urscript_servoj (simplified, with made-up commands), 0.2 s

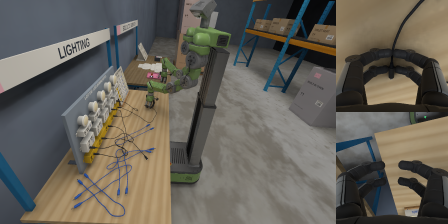R joints 57 -33 71 66 133 130 -3, 271 -485 919, 0 0 -100, 18 98 0, 22, tips 18 -19 131, 18 19 131, -18 19 131, -18 -20 131. L joints -48 11 32 36 28 -94 -41, 395 -147 778, 0 0 -100, 46 89 0, 0, tips 18 8 132, 18 -7 132, -18 -14 131, -18 14 131. Torso joints 801. Base. Camera 312 1257 1636, -7 -84 -54, -99 1 10
right: servoj([0.9871, -0.5789, 1.2306, 1.1529, 2.3247, 2.2687, -0.0564])
right: rq_move(210)
right: set_thumb([0.018, -0.019, 0.131])
right: set_index([0.018, 0.019, 0.131])
right: set_middle([-0.018, 0.019, 0.131])
right: set_ring([-0.018, -0.020, 0.131])
left: servoj([-0.8312, 0.1950, 0.5509, 0.6335, 0.4922, -1.6485, -0.7211])
left: rq_move(255)
left: set_thumb([0.018, 0.008, 0.132])
left: set_index([0.018, -0.007, 0.132])
left: set_middle([-0.018, -0.014, 0.131])
left: set_ring([-0.018, 0.014, 0.131])
set_torso([0.801])
set_base([0.000, 0.000, 0.0000])

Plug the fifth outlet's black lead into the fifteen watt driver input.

right: servoj([0.9867, -0.5789, 1.2314, 1.1528, 2.3240, 2.2697, -0.0567])
right: set_thumb([0.018, -0.020, 0.131])
right: set_middle([-0.018, 0.020, 0.131])
right: set_ring([-0.018, -0.019, 0.131])
left: servoj([-0.8313, 0.1942, 0.5468, 0.6331, 0.4885, -1.6429, -0.7229])
left: rq_move(254)
left: set_thumb([0.018, -0.003, 0.123])
left: set_index([0.018, 0.011, 0.119])
left: set_middle([-0.018, 0.004, 0.120])
left: set_ring([-0.018, -0.005, 0.120])
set_base([0.000, 0.000, -0.0002])
